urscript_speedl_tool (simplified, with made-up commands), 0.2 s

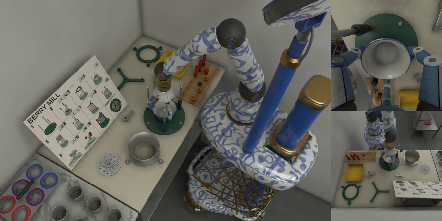R -3 1147 825, 1 100 -1, -42 1 91, 104, tips 0 -63 147, 50 29 146, -52 30 147. Base. Camera 1222, 0 82 58, 100 -1 0

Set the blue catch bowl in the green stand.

speedl(in_tool([0.000, -0.002, 0.031, 0.00, 0.00, 0.00]), a=5)
rq_move(95)
set_thumb([0.000, 0.000, 0.000])
set_index([0.000, 0.000, 0.000])
set_middle([0.000, 0.000, 0.000])
set_base([0.000, 0.000, 0.00])
